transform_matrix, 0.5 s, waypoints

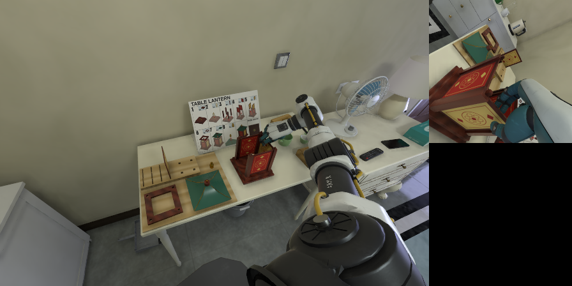R 425 -610 174, 43 -1 -91, 27 96 12, 21, tips 14 28 124, 24 65 125, 7 64 125, -10 40 62, -21 38 57. Base. Head -34 43. Camera 60 -54 752, 60 -41 -69, -57 -82 0
matrix: -0.864 0.271 0.425 0.425 0.295 0.955 -0.009 -0.610 -0.409 0.118 -0.905 0.174; gripper: 0.021; thumb: 0.014 0.028 0.124; index: 0.024 0.065 0.125; middle: 0.007 0.064 0.125; ring: -0.010 0.040 0.062; little: -0.021 0.038 0.057
base: 0.000 0.000 0.000
head: -0.602 0.754

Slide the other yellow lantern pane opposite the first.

matrix: -0.864 0.271 0.425 0.425 0.295 0.955 -0.009 -0.610 -0.409 0.118 -0.905 0.186; thumb: 0.015 0.029 0.124; index: 0.024 0.064 0.125; ring: -0.010 0.040 0.065; little: -0.021 0.038 0.059
head: -0.591 0.755
